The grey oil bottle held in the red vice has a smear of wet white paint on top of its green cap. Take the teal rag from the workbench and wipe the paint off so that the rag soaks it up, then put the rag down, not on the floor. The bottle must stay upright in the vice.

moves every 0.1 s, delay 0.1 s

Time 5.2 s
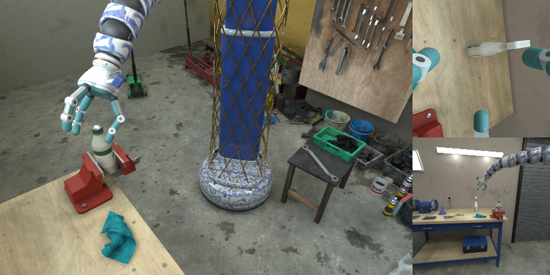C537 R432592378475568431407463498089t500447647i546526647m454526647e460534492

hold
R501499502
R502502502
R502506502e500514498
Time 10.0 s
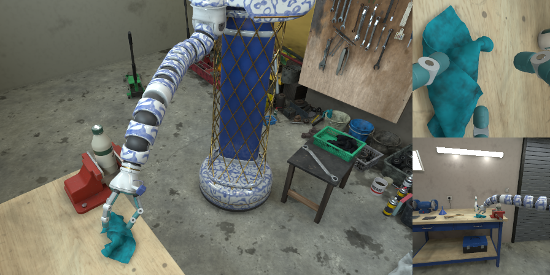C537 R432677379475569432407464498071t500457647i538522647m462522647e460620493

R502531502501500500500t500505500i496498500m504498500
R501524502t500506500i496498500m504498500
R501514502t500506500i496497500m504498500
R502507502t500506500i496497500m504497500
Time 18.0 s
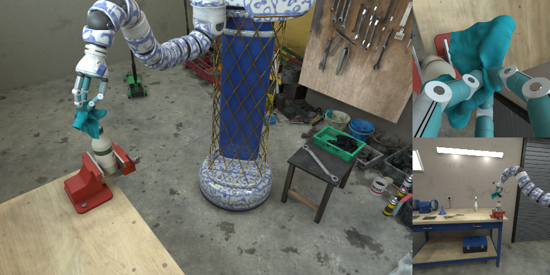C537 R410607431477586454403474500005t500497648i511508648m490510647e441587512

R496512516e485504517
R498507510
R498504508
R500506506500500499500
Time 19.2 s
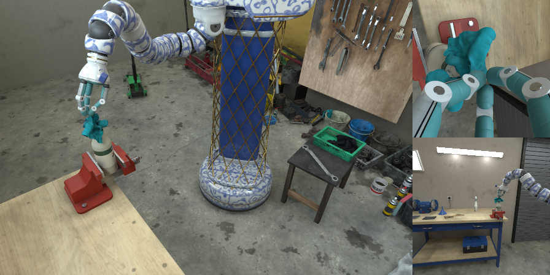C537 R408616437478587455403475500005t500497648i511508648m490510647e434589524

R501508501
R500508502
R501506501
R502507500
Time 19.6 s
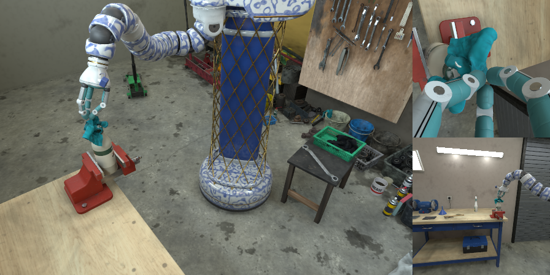C537 R408619437478587455403475500005t500497648i511508648m490510647e433588526

R502506501
R501504502
R501502502
R501502501
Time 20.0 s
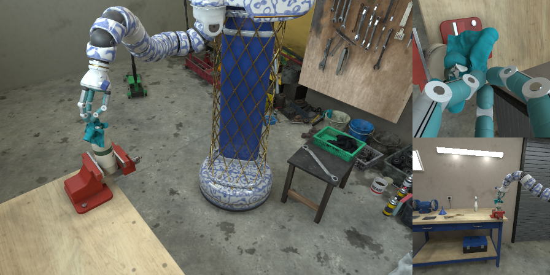C537 R408621437478587455403475500005t500497648i511508648m490510647e433590527

R501502501
R501502501
hold
R501501501
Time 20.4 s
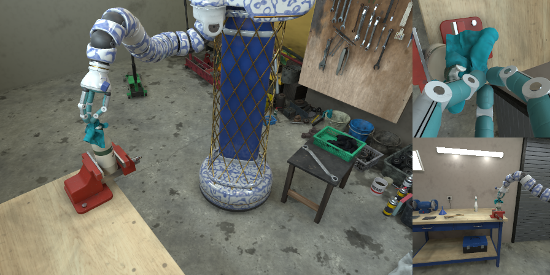C537 R408622437478587455403475500005t500497648i511508648m490510647e433591527

R501501501
R502502501
R502502501
R502502501
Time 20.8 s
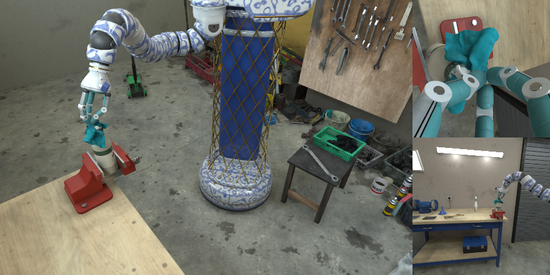C537 R408623437478587455403475500005t500497648i511508648m490510647e433591527

hold
R501501501
R501501501
R502501501
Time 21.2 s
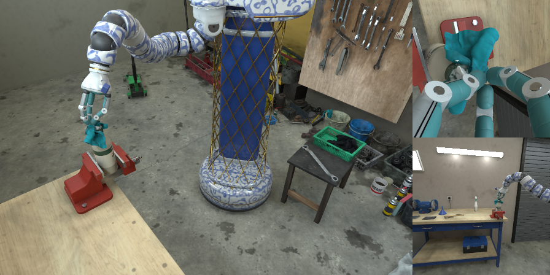C537 R408624437478587455403475500005t500497648i511508648m490510647e433592527

hold
hold
hold
R501499501
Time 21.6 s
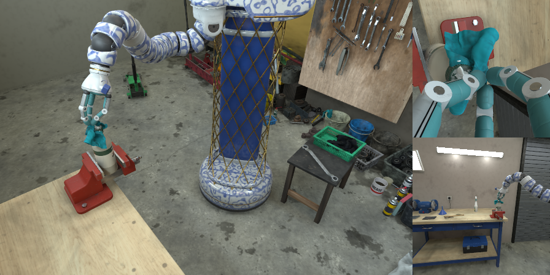C537 R408624437478587455403475500005t500497648i511508648m490510647e433592527

hold
hold
hold
hold
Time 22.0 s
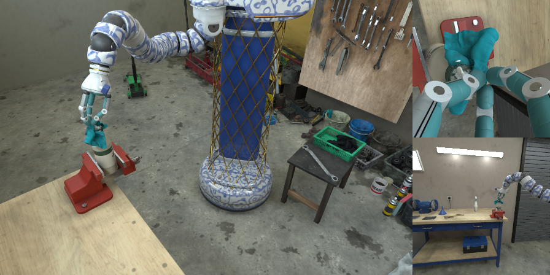C537 R408624437478587455403475500005t500497648i511508648m490510647e433592527

hold
R502499501
hold
hold
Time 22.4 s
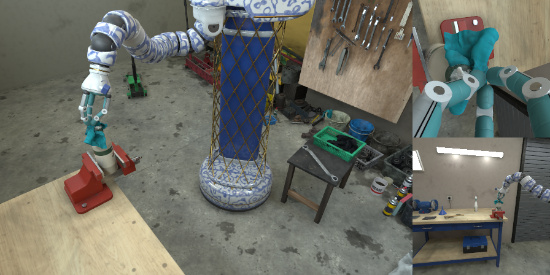C537 R408624437478587455403475500005t500497648i511508648m490510647e433593527

R502499501
hold
R503499500
hold
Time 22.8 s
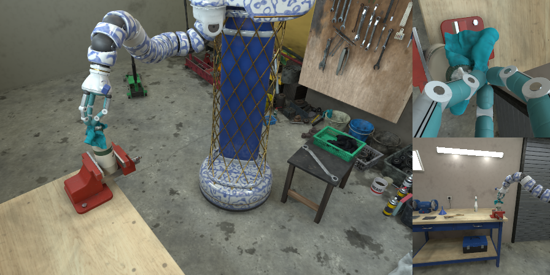C537 R408624437478587455403475500005t500497648i511508648m490510647e433593527

R503499500
hold
hold
R502500500
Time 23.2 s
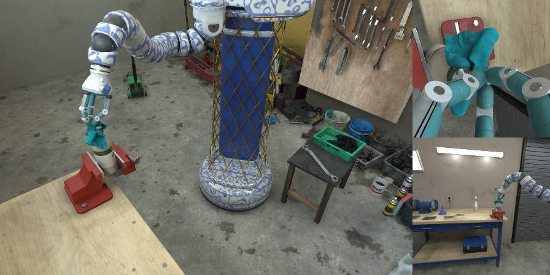C537 R408625437478587455403475500005t500497648i511508648m490510647e433593527

R503500500
hold
hold
R503499501
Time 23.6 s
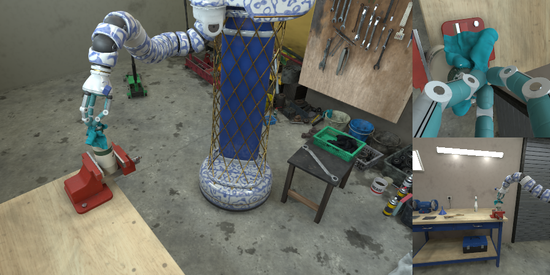C537 R409625437478587455403475500005t500497648i511508648m490510647e433593527

hold
R503499500
R503499500
hold
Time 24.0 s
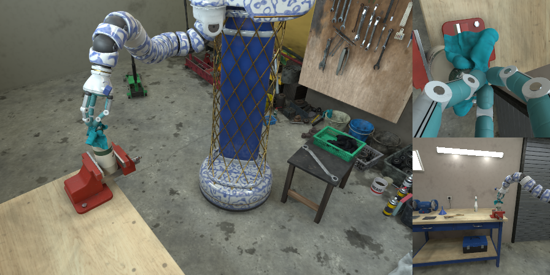C537 R409625437478587455403475500005t500497648i511508648m490510647e434593527

R504499501
hold
R504499501
R504498501
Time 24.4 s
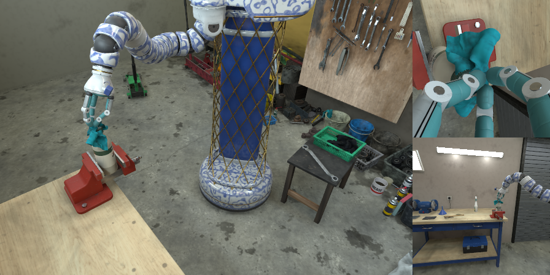C537 R410625437478587455403475500005t500497648i511508648m490510647e434593527

R504498502
R505498502
R504499502
hold
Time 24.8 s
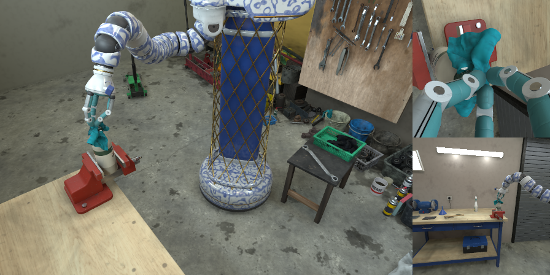C537 R411625437478587455403475500005t500497648i511508648m490510647e435593527

hold
hold
hold
R502498501
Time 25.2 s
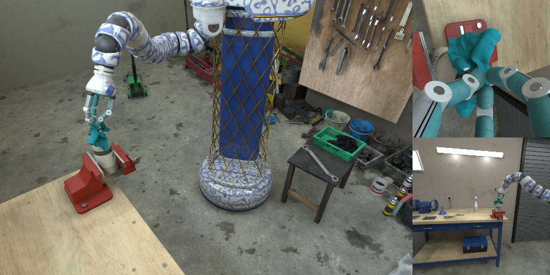C537 R411625437478587455403475500005t500497648i511508648m490510647e435593527

R503498501
hold
hold
hold
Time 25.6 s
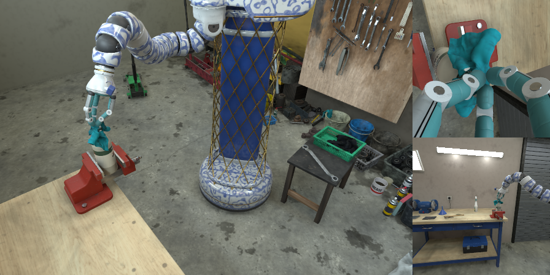C537 R411625437478587455403475500005t500497648i511508648m490510647e435593527

hold
hold
hold
hold
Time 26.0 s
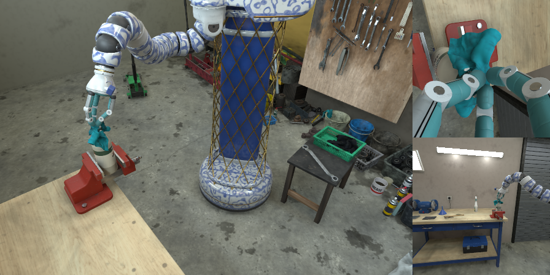C537 R411625437478587455403475500005t500497648i511508648m490510647e435593527

hold
hold
R502499502
R503499504
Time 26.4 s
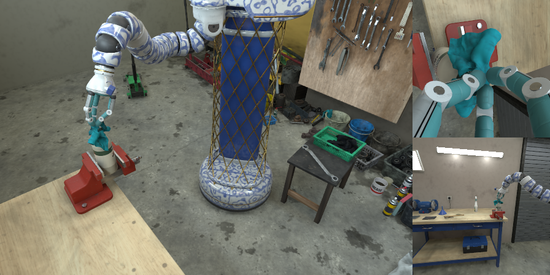C537 R412625437478587455403475500005t500497648i511508648m490510647e435593527

R504499505
R504498506
R503498506
R501498506
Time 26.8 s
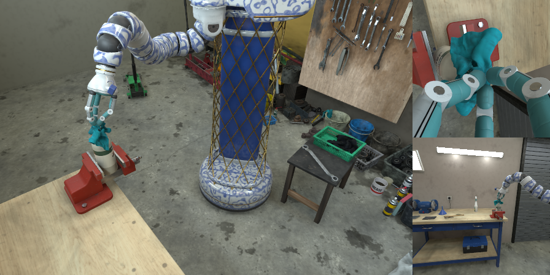C537 R412625438478587455403475500005t500497648i511508648m490510647e436594528

R499498506
R499498506
R498498505
R497498505
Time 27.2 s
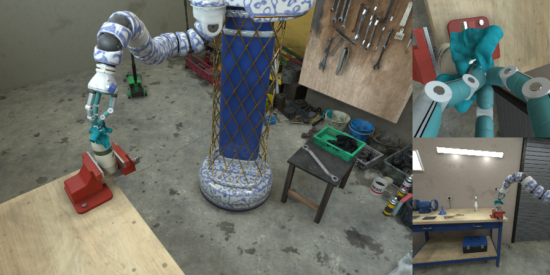C537 R412625440478587455403475500005t500497648i511508648m490510647e435595529

R496498504
R496499504
R496499503
R496499502
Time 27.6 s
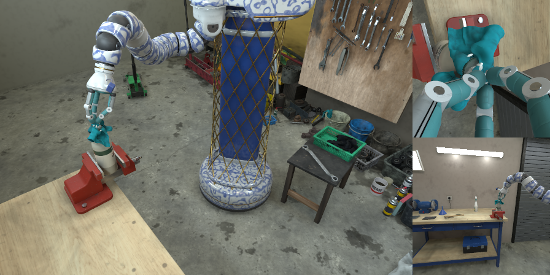C537 R410625441478587455403475500005t500497648i511508648m490510647e435595530

R495498501
R496498500
R496498499
R497499499
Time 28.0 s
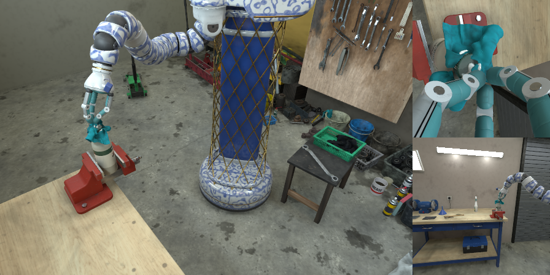C537 R408625441478587455403475500005t500497648i511508648m490510647e433595530

R497499498
R498499498
R499498498
hold
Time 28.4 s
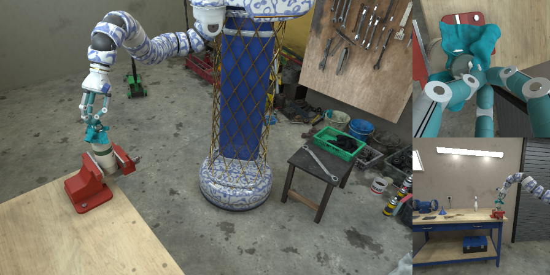C537 R407625440478587455403475500005t500497648i511508648m490510647e433594529

hold
hold
hold
hold
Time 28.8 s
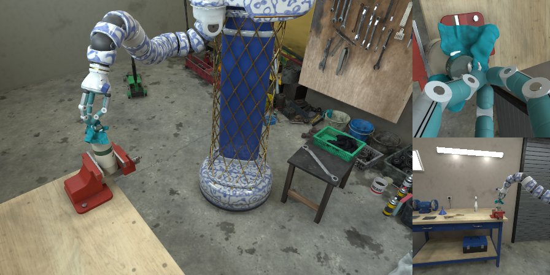C537 R407625440478587455403475500005t500497648i511508648m490510647e432594529

hold
hold
hold
R499499499
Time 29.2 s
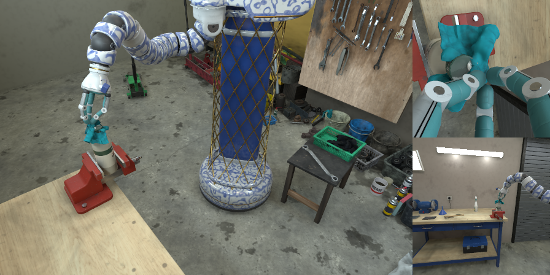C537 R406625440478587455403475500005t500497648i511508648m490510647e432594529

R497499497
R496499494
R496499493
R498499491501500501500
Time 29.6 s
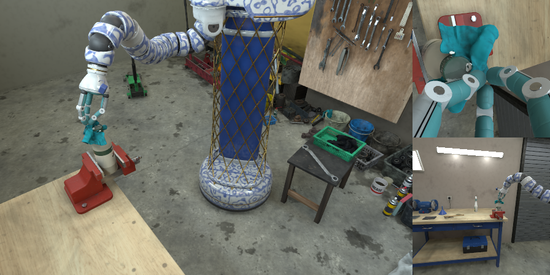C537 R405625438478587455403475500005t500497648i511508648m490510647e432594528

R500499490
R502499490
R505498489500500500500
R507497489
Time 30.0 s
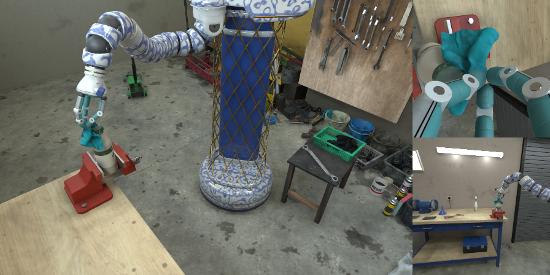C537 R405625435477587456403475500005t500497648i511508648m490510647e431591525

R509497489
R511497491
R513497492
R515498494
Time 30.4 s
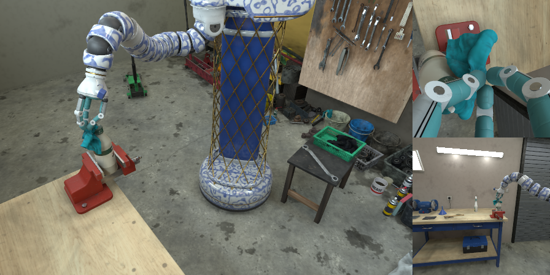C537 R407625431478587456403475500005t500497648i511508648m490510647e433590523

R516498496
R517499500
R517498503
R516498507
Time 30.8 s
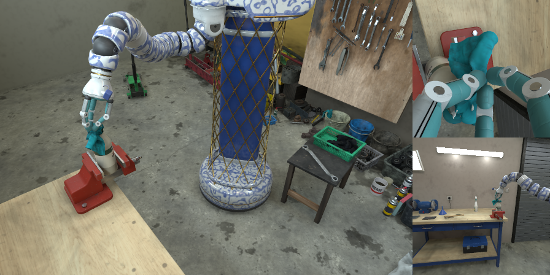C537 R412625430478587456403475500005t500497648i511508648m490510647e436590521

R514498509e504501508
R513499512
R512499514
R510499515
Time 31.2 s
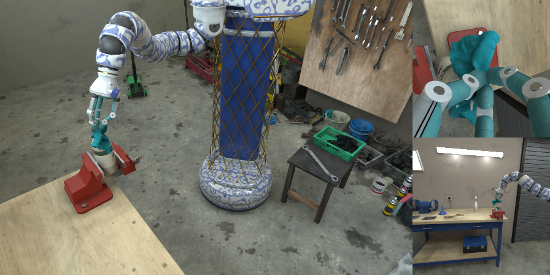C537 R416624433477587456403475500005t500497648i511508648m490510647e438591523

R507499516
R504500517
R502500517
R500499517
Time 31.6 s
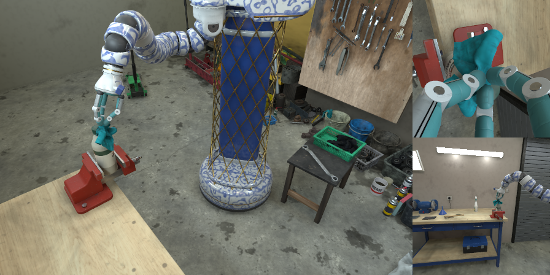C537 R418625438477587456403475500005t500497648i511508648m490510647e439593527

R499498516
R496497515e502512505
R494498515e505517500
R492500514e504517498
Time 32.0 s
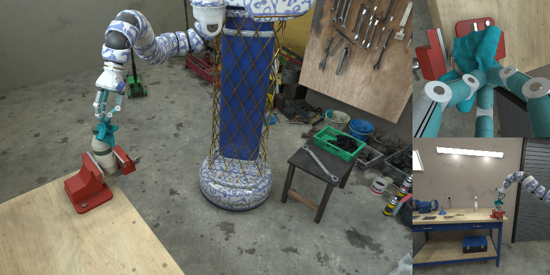C537 R417624443478587455403475500005t500497648i511508648m490510647e439595531

R490501513e500512500
R488499510
R487498508
R486498506
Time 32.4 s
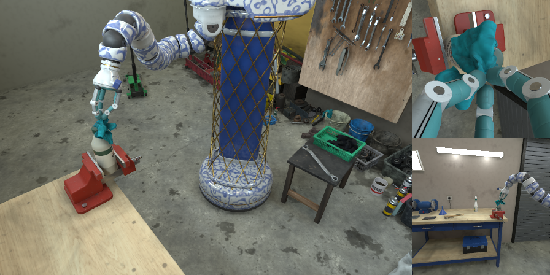C537 R413624447478587456403475500005t500497648i511508648m490510647e440600531

R486499504
R485499502
R485499500
R485499498
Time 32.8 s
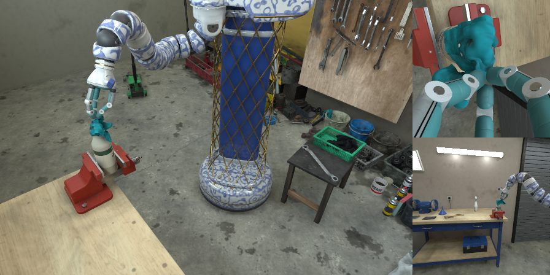C537 R408624447478587456403475500005t500497648i511508648m490510647e437600531

R487498495
R488498493e487494496
R489498491e486491497
R490498489e487488498
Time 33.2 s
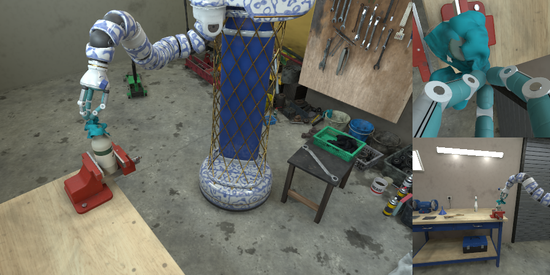C537 R403625445478587456403475499005t500497648i511508648m490510647e433599530

R491498488e486487497
R494499487e490488495
R497499486
R499498485
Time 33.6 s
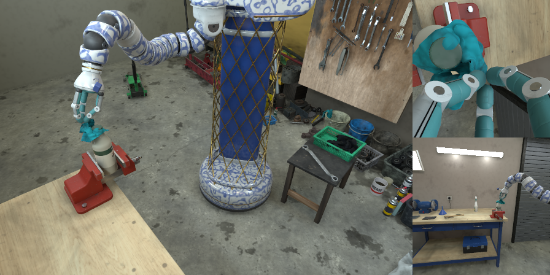C537 R400625441478587457403475499005t500497648i511508648m490510647e429595529

R501498485
R502499486
R502499488
R502499491
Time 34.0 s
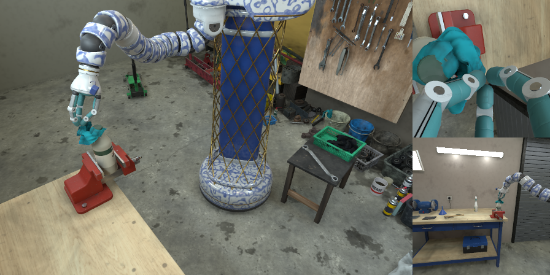C537 R399624436478587456403475500005t500497648i511508648m490510647e429591526

hold
hold
hold
hold
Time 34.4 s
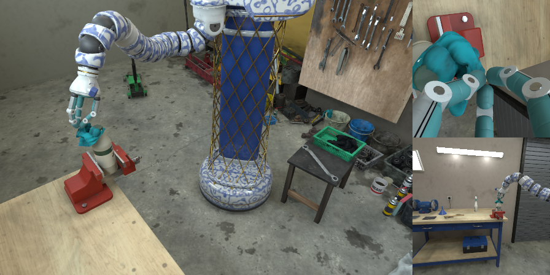C537 R400625434478587456403475500005t500497648i511508648m490510647e429590524

hold
hold
hold
hold
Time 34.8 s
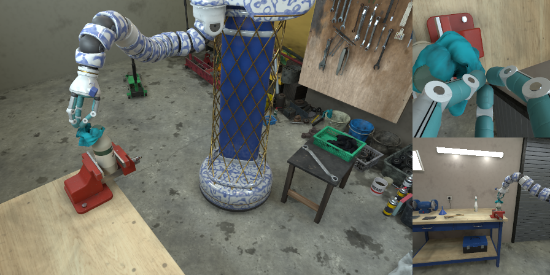C537 R400624434478587456403475500005t500497648i511508648m490510647e429590524

hold
hold
hold
hold
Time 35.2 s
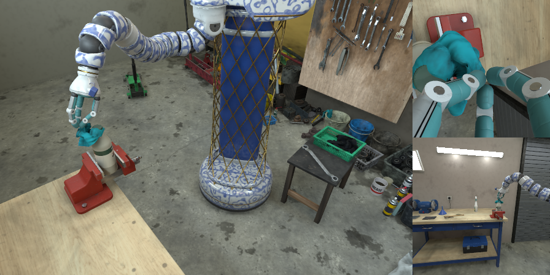C537 R400624434478587456403475500005t500497648i511508648m490510647e429590524

hold
hold
hold
hold
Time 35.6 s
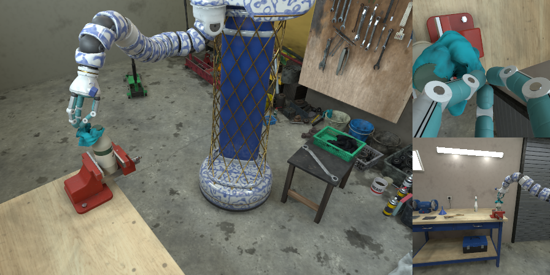C537 R400624434478587456403475500005t500497648i511508648m490510647e429590524

R505498498
R507498494
R510498492
R510497491
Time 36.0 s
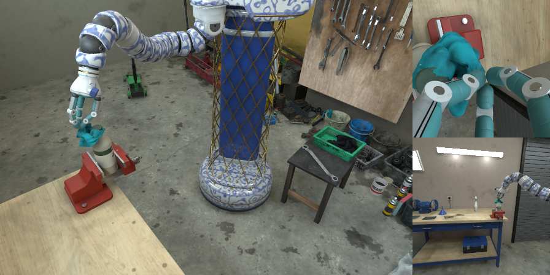C537 R401624433478587456403475500005t500497648i511508648m490510647e430590523

R510497491499500500500
R511497491
R512497490
R513497490e508499489
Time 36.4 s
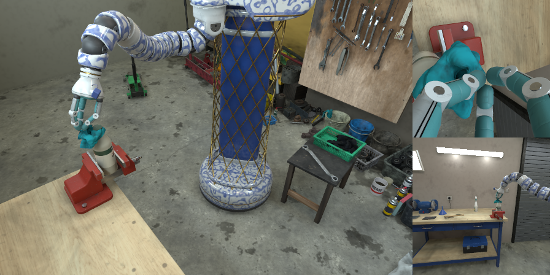C537 R404624429478587455403475500005t500497648i511508648m490510647e431589521

R513496489
R514496488e511501485
R511494488
R512493487
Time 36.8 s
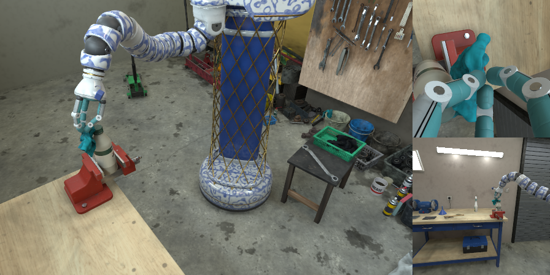C537 R408623425478587455403475500005t500497648i511508648m490510647e435588517

R511489483499500501500e511491484
R513487478498500501500
R513484473497500502500e517484479
R512483471497501502500e518477481
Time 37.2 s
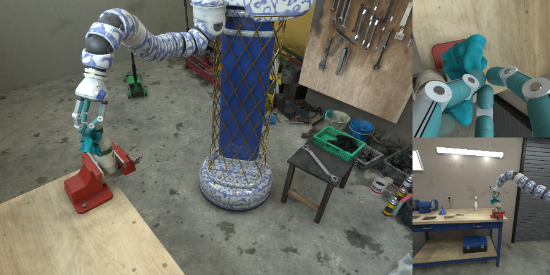C537 R411620419478586454403475500005t500497648i511508648m490510647e438585512

R511482474497500502500e518482481
R509485480497500502500e516486482
R506489488e511495487
hold
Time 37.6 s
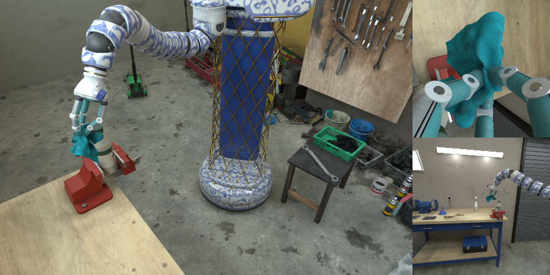C537 R414615411476584452404473501005t500497648i511508648m490510647e444578506

hold
R501498501
hold
hold
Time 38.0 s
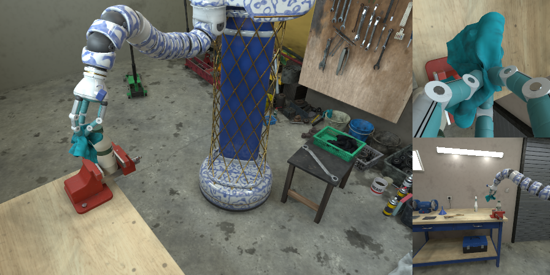C537 R414615410476584451404473501005t500497648i511508648m490510647e445579505

hold
R502498501
hold
hold
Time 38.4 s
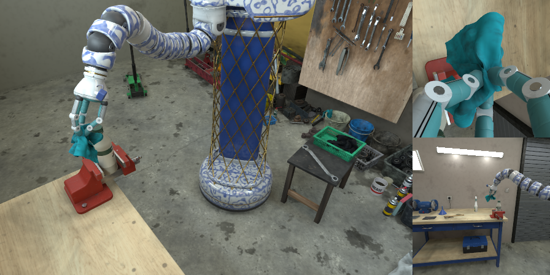C537 R414614410476584451404473501005t500497648i511508648m490510647e446579505

R503503496e503507495
R503508491498499500500e505515489
R505516484497497501500e509527484
R505523480496496502500e509533485
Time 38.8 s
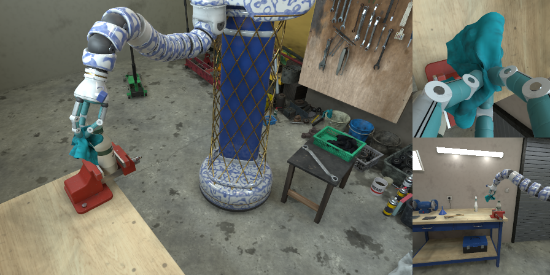C537 R415616408476583450404473501005t500497648i511508648m490510647e446581503

R506531475495496503500e510536485
R507538472494495503500
R507543470493495503500
R507549471493494503500
